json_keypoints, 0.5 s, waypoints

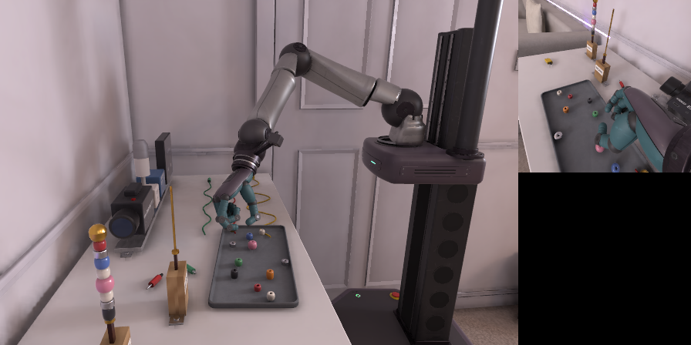R 518 374 68, -27 32 -91, 77 64 0, 12, tips 17 28 107, 18 66 108, 6 43 74, -10 41 66, -21 39 60. Base. Camera 478 1068 401, 1 -96 -28, -100 -1 0
{"arm": {"points": [550.5, 335.4, 176.4, 505.8, 363.9, 67.6, 530.1, 384.2, 67.6], "thumb": [17.2, 28.0, 106.6], "index": [17.7, 65.8, 107.8], "middle": [5.8, 43.4, 74.0], "ring": [-9.9, 40.6, 66.0], "little": [-20.9, 39.1, 59.6]}, "base": [0.0, 0.0, 0.000]}

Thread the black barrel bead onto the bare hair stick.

{"arm": {"points": [564.0, 404.6, 139.8, 519.2, 432.9, 31.0, 543.9, 453.6, 30.9], "thumb": [17.0, 28.3, 105.9], "index": [17.3, 65.7, 107.8], "middle": [5.7, 43.5, 74.0], "ring": [-10.0, 40.9, 66.0], "little": [-21.5, 39.1, 59.7]}}
